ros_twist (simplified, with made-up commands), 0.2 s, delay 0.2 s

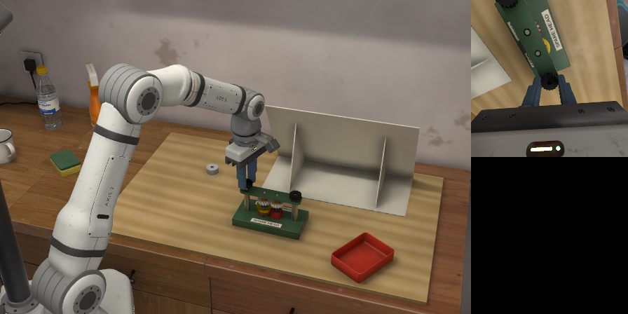R 489 338 130, -1 1 -100, -78 -63 0, 28. Base. Camera 230 -961 1077, 15 82 -55, 98 -19 -2

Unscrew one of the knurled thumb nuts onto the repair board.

twist: {linear: {x: 0.000, y: -0.004, z: 0.001}, angular: {x: -0.02, y: 0.01, z: 2.09}}
gripper: {position: 0.022}
cmd_vel: {linear: {x: 0.000, y: 0.000}, angular: {z: 0.00}}
